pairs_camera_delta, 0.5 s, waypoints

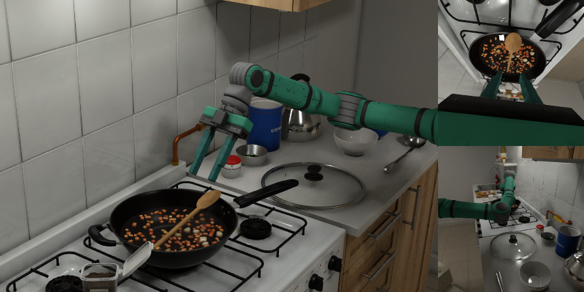R -39 69 1776, -41 90 -15, 80 27 -54, 50. Camera 983, 2 -92 -40

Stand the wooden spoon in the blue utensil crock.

position x=-20 y=+47 z=+13 rotation rx=-0.3 ry=+2.0 rz=+0.0
